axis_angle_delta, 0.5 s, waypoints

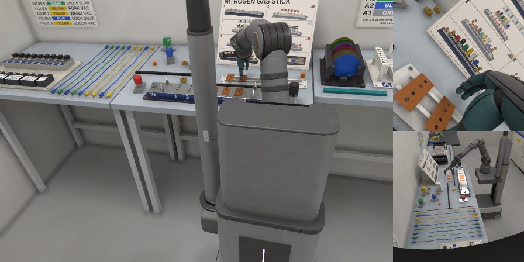R 542 169 893, 3 0 -100, 100 -1 3, 66, tips 13 0 104, 18 79 105, 3 78 105. Base. Camera -615 -11 1509, 74 27 -62, 27 -96 -9

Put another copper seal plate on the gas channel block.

position: -0.1 0.1 -2.4; rotation: 0.39 0.54 0.74 0.7; gripper: 6.7; thumb: 0.0 -0.1 0.0; index: 0.0 0.0 0.0; middle: 0.0 0.0 0.0
base: 0.0 0.0 0.0
